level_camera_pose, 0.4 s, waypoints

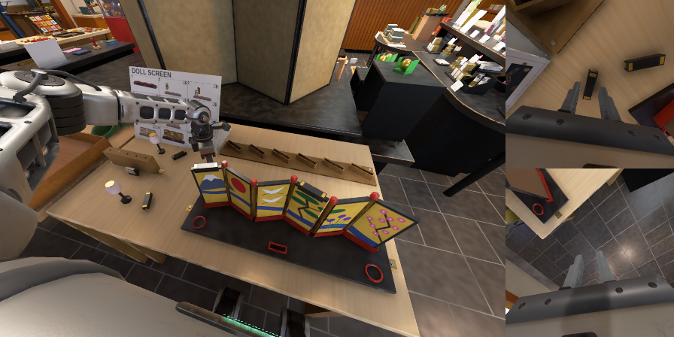R 510 242 139, 0 100 0, 65 0 76, 24. L -164 469 456, 0 100 0, 31 0 -95, 34. Base. Head 16 48. Camera 504, 0 74 67, 100 0 0
R628560285500600500565500576024 L459617364500600500531500405034 B500500500 E500500

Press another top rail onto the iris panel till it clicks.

R628560285500600500565500576025 L459622364500600500531500405034
